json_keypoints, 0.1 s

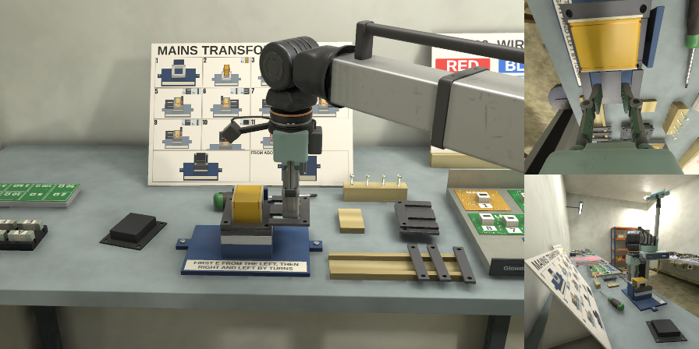R 573 -533 84, 0 0 -100, -2 -100 0, 31. Base. Camera 566 285 505, 6 -91 -41, -100 -6 -2
{"arm": {"points": [573.3, -532.7, 204.1, 573.5, -507.1, 84.0, 572.7, -558.5, 84.1]}, "base": [0.0, 0.0, 0.000]}

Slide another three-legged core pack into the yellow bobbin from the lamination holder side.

{"arm": {"points": [573.5, -531.9, 204.1, 573.4, -522.0, 84.1, 573.3, -542.2, 84.1]}, "base": [0.1, 0.0, 0.000]}
